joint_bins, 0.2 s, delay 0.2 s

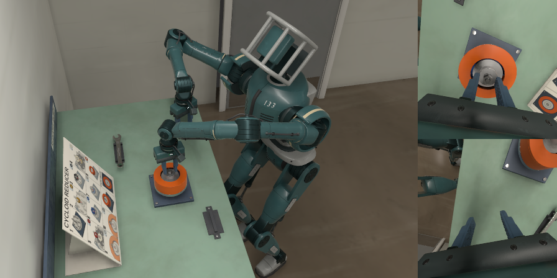R joints 118 52 -107 124 -72 85 -31, 358 -187 161, 0 0 -100, 98 18 0, 54. L joints 114 -4 -126 65 -51 71 133, 517 -30 116, 0 1 -100, 98 -19 0, 33. Torso joints 370. Base. Camera 1072 1039 1408, -41 -60 -68, -84 55 3

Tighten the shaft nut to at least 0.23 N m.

128 128 128 128 128 128 128 126 128 128 128 128 128 128 128 0 128 128 128 128
